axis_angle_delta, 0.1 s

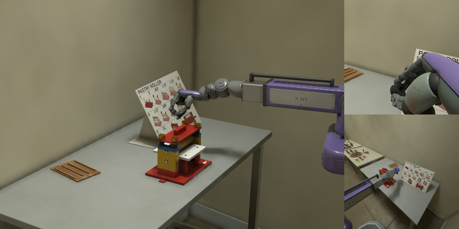R 789 -26 1072, 47 43 -77, 88 -24 40, 15, tips 15 31 122, 24 62 123, 6 60 123, -8 29 64, -16 31 56. Base. Camera 71 2037 1800, 31 -89 -32, -94 -34 1

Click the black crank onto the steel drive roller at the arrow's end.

position: -2.1 -0.8 0.5; rotation: 0.80 -0.34 0.49 10.1; gripper: 0.0; thumb: 0.2 2.1 -0.8; index: -0.2 -1.0 -0.3; middle: 0.0 -1.1 -0.5; ring: 0.0 0.0 -0.2; little: 0.1 0.0 0.1
